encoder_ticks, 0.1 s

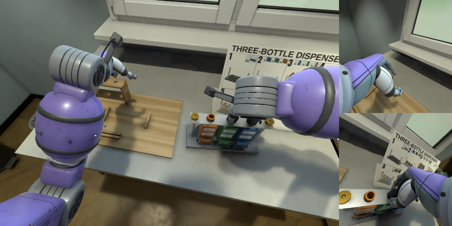R joints 99 51 -96 130 37 -99 114, 440 -183 166, 2 0 -100, 84 -54 2, 24, tips 15 26 124, 24 64 125, 6 66 125, -10 43 55. L joints 42 13 -11 127 1 -93 72, 538 157 244, 44 -44 -78, -71 -71 0, 27, tips 15 -18 124, 15 -76 126, 7 -44 74, -10 -40 66. Torso joints 455. Base. Head 3 54. Camera 149 4 571, 58 3 -81, 5 -100 0
3173,2625,955,3530,2471,927,3343,24,15,26,124,24,64,125,6,66,125,-10,43,55,2524,2191,1926,3490,2055,988,2871,27,15,-18,124,15,-76,126,7,-44,74,-10,-40,66,455,0,0,2048,2081,2666

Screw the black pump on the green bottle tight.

3172,2631,953,3531,2471,937,3330,11,15,25,124,24,65,125,6,66,126,-10,43,56,2524,2191,1926,3491,2055,988,2871,27,15,-18,124,15,-76,126,7,-44,73,-10,-40,66,455,0,0,2048,2080,2665
